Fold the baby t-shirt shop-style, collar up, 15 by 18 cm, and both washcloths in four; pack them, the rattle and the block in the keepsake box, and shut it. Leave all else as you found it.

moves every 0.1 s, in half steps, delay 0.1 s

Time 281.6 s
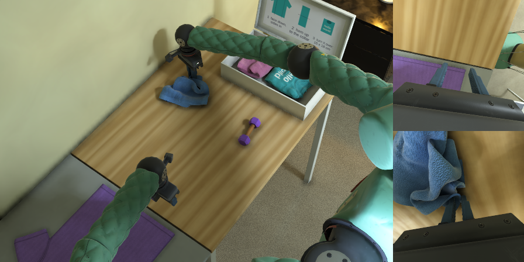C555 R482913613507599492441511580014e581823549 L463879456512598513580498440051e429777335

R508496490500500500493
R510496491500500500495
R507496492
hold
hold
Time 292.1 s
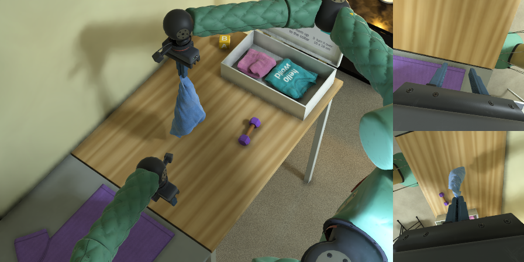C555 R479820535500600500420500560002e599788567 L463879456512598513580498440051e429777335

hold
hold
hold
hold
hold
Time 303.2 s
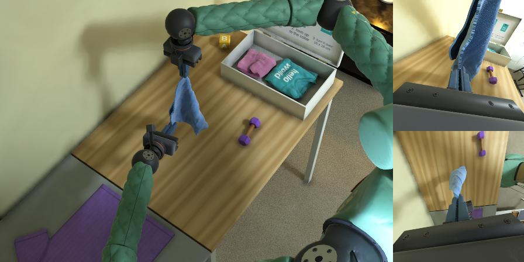C555 R480820535499600498585500448002e602787568 L468872525538529588592500460003e440826353

R521500495491502507500 L506478453476510512500e458382509
R526502495489504506500 L506476451476512512500e464380510
R526502493489504506500 L509478450476512512500e473386515
R525504490492502505500 L511476451476510512500e480394518
R528506489492502505500 L510474448475510514500
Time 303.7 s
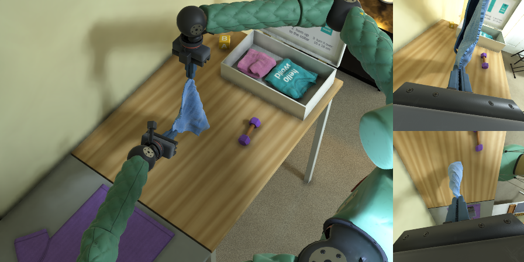C555 R486821534493599490584500446002e610791570 L469867512541550576588500453003e430793353

R533506483489504506500 L511474444475510514500
R538506480489504506500 L512472442475508514500
R540510475491504507500e537520504 L514472443475508514500
R542512474491504507500e539516504 L515470444475508516500
R543512472489502506500e540522503 L520472443475508516500
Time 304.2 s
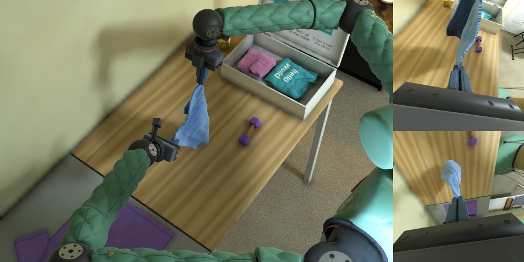C555 R495824529486597482582501443002e622796572 L471861497538570561585500447003e429763353

R543514472489502506500 L522472444475508514500
R544514470489504506500 L526468446477508515500e510442513
R545518468489504506500 L528468444476508517500e506468500
R545518466488502508500 L531468443476506517500e502492490
R546520464490502509500 L533466442476504517500e499500485
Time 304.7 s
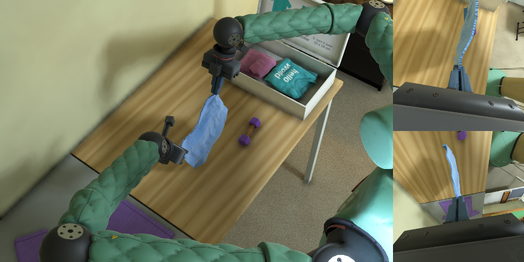C555 R506829521480594472581500441002e636802572 L477853483530585543582500442003e432746352

R546518464491504507500 L534470445476504517500e503486499
R548520461489504506500 L536472447477506515500e503486508
R551522458489502506500 L540472447480504514500e501494503
R554524455492500505500 L546476443482502512500e503488503
R551522451494500504500 L548476444485502511500e507472509
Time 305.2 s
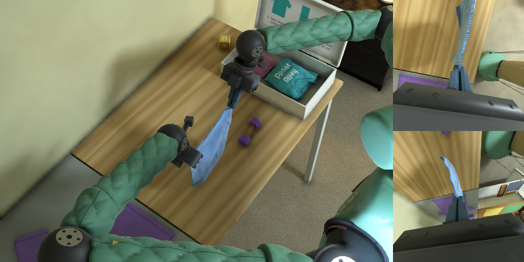C555 R519835511473590465580500440002e651806571 L487847469519595525580500440003e433740349

R551522451493500506500 L548478444486502509500e509466514
R549520452494500504500 L546482447486500509500
R545518457494500504500 L542484452487500510500
R536516463495500502500 L537488461491502507500
R527512470495500502500 L526490472492502503500
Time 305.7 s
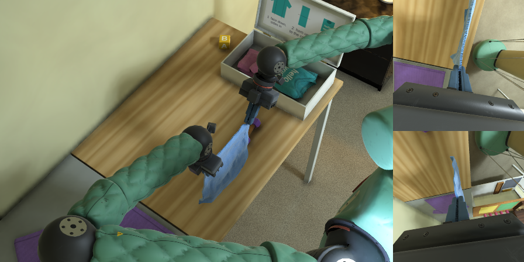C555 R531841500470587460580500440002e663809569 L498842457510598514580500440003e435732351

R517506479 L519494479494500504500
R510502487 L511496487497500503500e502492516
R505500491 Le502496511
L502496494
hold
